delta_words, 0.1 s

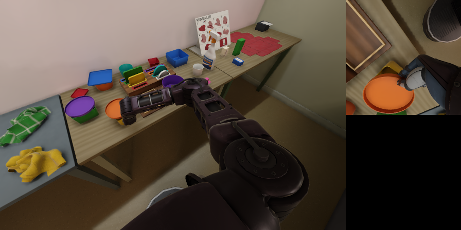R -249 539 409, -64 42 64, 28 91 -31, 1, tips 11 30 104, 19 43 106, 5 44 104, -8 34 48, -18 33 44. Base. Head -36 53. Camera 628, 0 80 60, 100 0 0

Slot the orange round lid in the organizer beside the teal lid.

R right 3 up 20 away 10 tipnear 2 cw 9 tipleft 5 close 1t504520492i498492496m500494497r500500500l500500500 B500500500
